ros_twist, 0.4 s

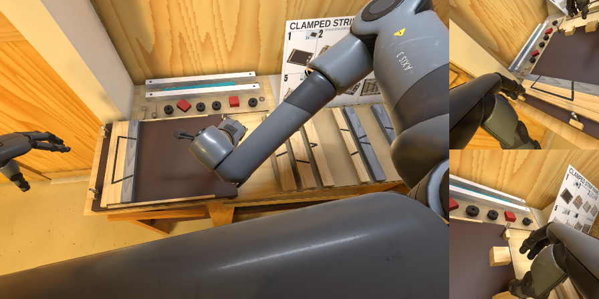R 423 -81 99, 10 3 -99, 73 -68 6, 47, tips 17 15 124, 26 79 124, 6 79 125, -15 79 121. L 401 378 188, 1 0 -100, -78 62 -1, 96, tips 17 13 122, 29 -106 123, 6 -107 125, -18 -107 121. Base. Head -12 63. Camera 112 -13 674, 44 -9 -89, -21 -98 0

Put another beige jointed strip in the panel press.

right_twist: {linear: {x: -0.029, y: -0.279, z: -0.002}, angular: {x: 0.04, y: -0.06, z: -1.12}}
right_gripper: {position: 0.048}
right_thumb: {thumb_x: 0.000, thumb_y: 0.000, thumb_z: 0.000}
right_index: {index_x: 0.000, index_y: 0.000, index_z: 0.000}
right_middle: {middle_x: 0.000, middle_y: 0.000, middle_z: 0.000}
right_ring: {ring_x: 0.000, ring_y: 0.000, ring_z: 0.000}
left_twist: {linear: {x: 0.000, y: 0.000, z: 0.000}, angular: {x: 0.00, y: 0.00, z: 0.00}}
left_gripper: {position: 0.096}
left_thumb: {thumb_x: 0.000, thumb_y: 0.000, thumb_z: 0.000}
left_index: {index_x: 0.000, index_y: 0.000, index_z: 0.000}
left_middle: {middle_x: 0.000, middle_y: 0.000, middle_z: 0.000}
left_ring: {ring_x: 0.000, ring_y: 0.000, ring_z: 0.000}
cmd_vel: {linear: {x: 0.000, y: 0.000}, angular: {z: 0.000}}
head: {pan: 0.00, tilt: 0.00}
